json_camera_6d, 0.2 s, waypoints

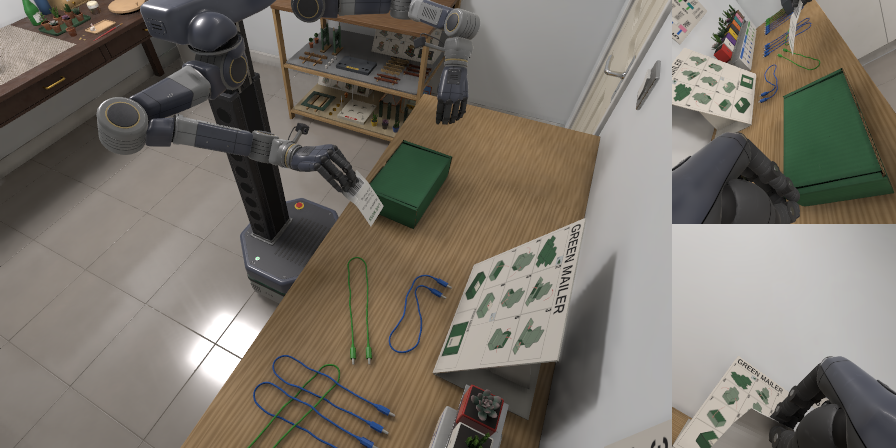R 35 -99 901, 74 65 14, 44 -32 -84, 0, tips 14 39 123, 20 50 125, 5 52 125, -12 45 121, -28 49 109. L 293 -295 1107, 4 63 77, 20 -76 61, 0, tips 15 -40 125, 21 -52 126, 4 -51 125, -13 -51 122, -28 -53 109. Base. Camera 848, -5 -63 -77
{"right": {"position": [0.035, -0.099, 0.901], "rotation": [0.505, -0.685, 0.525, 0.436, -0.323, -0.840], "gripper": 0.000, "thumb": [0.014, 0.039, 0.123], "index": [0.020, 0.050, 0.125], "middle": [0.005, 0.052, 0.125], "ring": [-0.012, 0.045, 0.121], "little": [-0.028, 0.049, 0.109]}, "left": {"position": [0.293, -0.295, 1.107], "rotation": [-0.978, -0.134, 0.157, 0.203, -0.763, 0.614], "gripper": 0.000, "thumb": [0.015, -0.040, 0.125], "index": [0.021, -0.052, 0.126], "middle": [0.004, -0.051, 0.125], "ring": [-0.013, -0.051, 0.122], "little": [-0.028, -0.053, 0.109]}, "base": [0.000, 0.000, 0.000]}

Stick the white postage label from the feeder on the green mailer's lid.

{"right": {"position": [0.066, -0.131, 0.925], "rotation": [0.513, -0.680, 0.525, 0.425, -0.330, -0.843], "gripper": 0.000, "thumb": [0.016, 0.047, 0.120], "index": [0.021, 0.044, 0.123], "middle": [0.004, 0.049, 0.123], "ring": [-0.012, 0.046, 0.121], "little": [-0.027, 0.049, 0.109]}, "left": {"position": [0.294, -0.294, 1.107], "rotation": [-0.977, -0.133, 0.165, 0.207, -0.763, 0.613], "gripper": 0.000, "thumb": [0.016, -0.051, 0.120], "index": [0.020, -0.044, 0.123], "middle": [0.004, -0.048, 0.124], "ring": [-0.013, -0.052, 0.122], "little": [-0.028, -0.054, 0.109]}, "base": [0.000, 0.000, 0.000]}
